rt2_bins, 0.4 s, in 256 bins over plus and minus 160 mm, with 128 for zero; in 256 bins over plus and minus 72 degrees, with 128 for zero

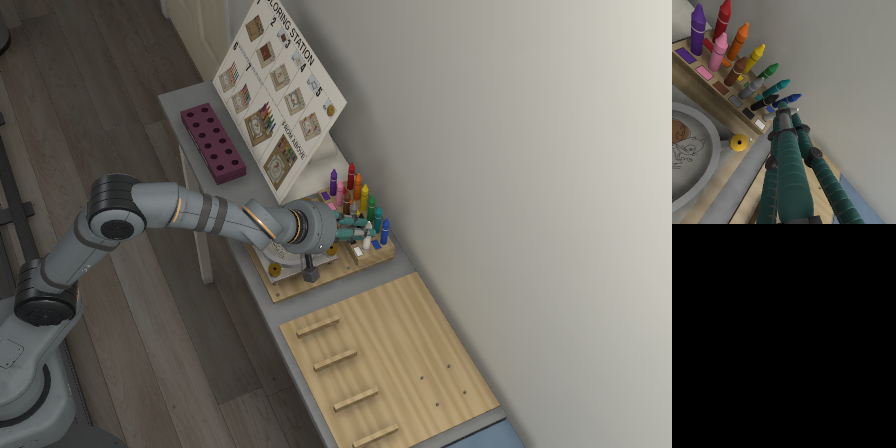R 787 20 965, 79 10 -61, 60 8 79, 17. Base. Camera 296 -811 2295, 27 53 -81, 91 -41 4

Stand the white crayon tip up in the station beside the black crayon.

0 128 128 121 128 128 128 233 128 128 128
